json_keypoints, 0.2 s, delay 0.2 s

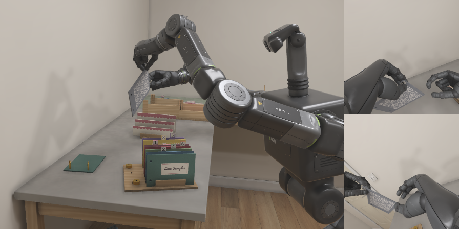R 523 -256 312, 45 86 -23, 89 -44 10, 17, tips 15 31 125, 24 62 126, 6 63 125, -10 40 66, -21 39 59. L 559 -167 381, 2 -55 -84, -91 34 -25, 0, tips 15 -42 123, 23 -53 125, 6 -53 125, -10 -43 56, -22 -42 51. Base. Camera 633 942 477, -15 -96 -23, -99 15 4
{"right": {"points": [469.5, -359.7, 340.4, 506.9, -248.1, 310.4, 539.8, -264.2, 314.2], "thumb": [15.3, 30.9, 124.6], "index": [23.8, 62.4, 125.8], "middle": [6.4, 63.1, 125.4], "ring": [-9.7, 39.8, 66.1], "little": [-21.2, 38.8, 59.2]}, "left": {"points": [556.7, -101.2, 481.8, 550.4, -163.5, 379.0, 568.6, -170.3, 383.9], "thumb": [15.0, -41.6, 123.4], "index": [23.2, -52.6, 125.5], "middle": [6.0, -53.1, 124.5], "ring": [-9.9, -42.9, 55.6], "little": [-21.9, -41.8, 50.6]}, "base": [0.0, 0.0, 0.000]}

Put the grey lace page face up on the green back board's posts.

{"right": {"points": [485.9, -327.1, 327.3, 531.3, -218.6, 301.4, 550.6, -228.3, 303.6], "thumb": [15.4, 38.3, 124.6], "index": [23.9, 52.1, 125.9], "middle": [6.4, 54.2, 125.5], "ring": [-9.8, 39.9, 66.1], "little": [-21.1, 38.7, 59.0]}, "left": {"points": [557.7, -100.5, 481.7, 551.3, -162.8, 378.8, 569.5, -169.6, 383.8], "thumb": [22.0, -81.6, 98.3], "index": [17.7, -28.5, 112.4], "middle": [4.4, -33.4, 112.2], "ring": [-10.0, -43.1, 55.6], "little": [-21.2, -41.0, 51.0]}}
